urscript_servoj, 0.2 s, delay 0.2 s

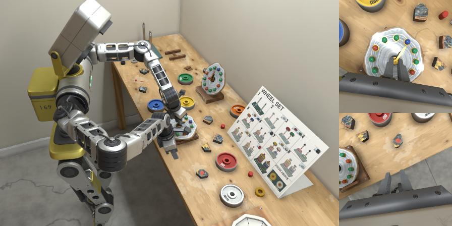R joints 115 59 -125 120 -101 63 62, 437 -250 137, 30 1 -95, 1 -100 -1, 26. L joints 90 4 -107 78 -103 80 113, 501 7 79, 25 19 -95, 59 -81 0, 12. Torso joints 468. Base. Camera 277 -1047 1088, 12 74 -66, 99 -15 2
servoj([2.0005, 1.0275, -2.1762, 2.0890, -1.7657, 1.1041, 1.0819]) # right
rq_move(195) # right
servoj([1.5776, 0.0779, -1.8707, 1.3601, -1.8052, 1.3949, 1.9735]) # left
rq_move(227) # left
set_torso([0.468])
set_base([0.000, 0.000, 0.0000])

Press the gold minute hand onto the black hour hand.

servoj([1.9982, 1.0242, -2.1758, 2.0821, -1.7623, 1.1024, 1.0778]) # right
servoj([1.5679, 0.0629, -1.8745, 1.3261, -1.8079, 1.3911, 1.9601]) # left
rq_move(255) # left
set_base([0.000, 0.000, -0.0002])
